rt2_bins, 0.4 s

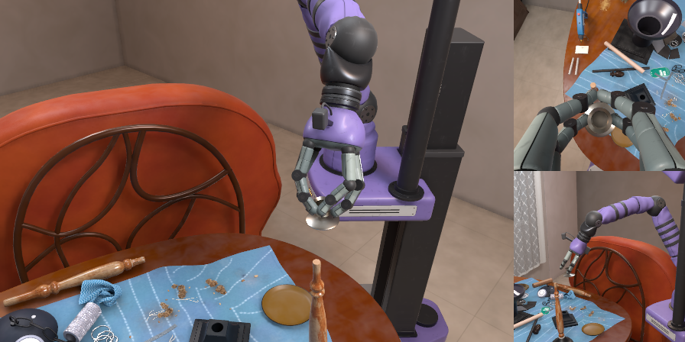R 242 559 374, 19 48 -86, 89 -46 -6, 0, tips 18 -9 146, 18 4 146, -18 20 147, -18 -20 147. Camera 356 1116 769, -3 -86 -51, -100 3 1

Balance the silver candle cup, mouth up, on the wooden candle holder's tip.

0 118 132 126 128 128 128 255 128 128 128 128 128 128 128 128 128 128 128 128
